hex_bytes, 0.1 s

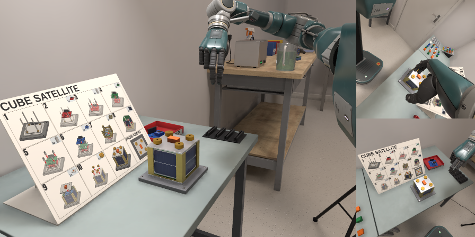R 117 147 839, -1 100 -1, -27 -1 -96, 70, tips 15 4 124, 24 89 125, 6 89 125, -10 40 66, -21 39 59. Base. Camera 420, 0 31 95, 100 1 0

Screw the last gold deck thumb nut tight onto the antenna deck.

done
